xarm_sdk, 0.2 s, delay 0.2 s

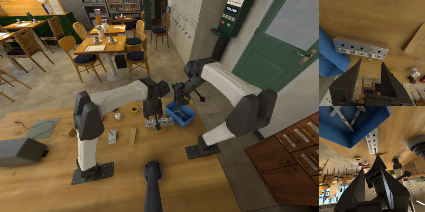R 285 -187 182, 0 67 -74, -100 1 0, 45. L 260 -46 103, 22 -1 -98, 8 100 0, 55. Camera -85 -15 641, 63 -12 -77, -19 -98 0
right.set_servo_cartesian([285.4, -187.3, 182.3, 179.9, 42.0, -90.6])
right.set_gripper_position(508)
left.set_servo_cartesian([260.4, -46.4, 102.5, 179.8, 12.5, 175.3])
left.set_gripper_position(618)

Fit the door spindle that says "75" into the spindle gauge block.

right.set_servo_cartesian([285.2, -187.2, 182.1, 179.8, 42.0, -90.6])
left.set_servo_cartesian([248.9, -27.0, 137.8, 181.3, 13.6, 175.7])
